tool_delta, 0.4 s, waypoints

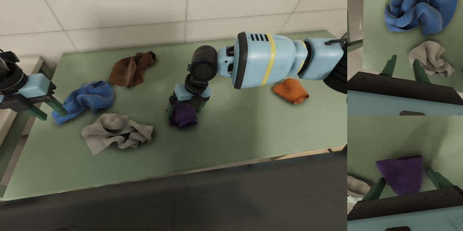R 42 450 302, -18 98 -6, 93 19 31, 110. L -350 346 222, 0 100 0, 97 0 25, 45. Base. Head -8 58. Camera 1280, 0 85 53, 100 0 0

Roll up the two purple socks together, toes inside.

R500500502 L500500500 B500500500 E500500
